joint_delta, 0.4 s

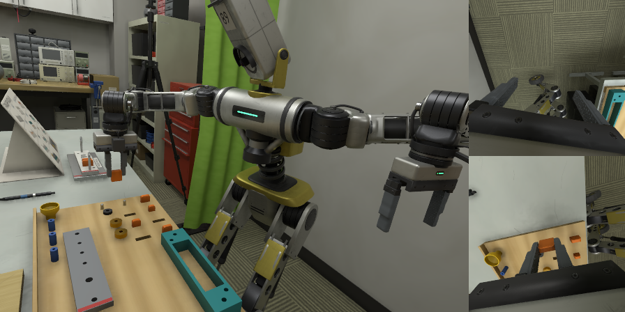R joints 70 66 -68 121 -95 97 -22, 371 -270 110, 1 0 -100, -97 25 0, 29. L joints 81 128 -64 133 -73 99 -113, 169 450 206, 0 0 -100, 86 -51 0, 110. Torso joints 311. Base. Camera 743 481 441, -74 -60 -30, -65 75 11

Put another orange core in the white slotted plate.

R479663531457538472306489 B500500500
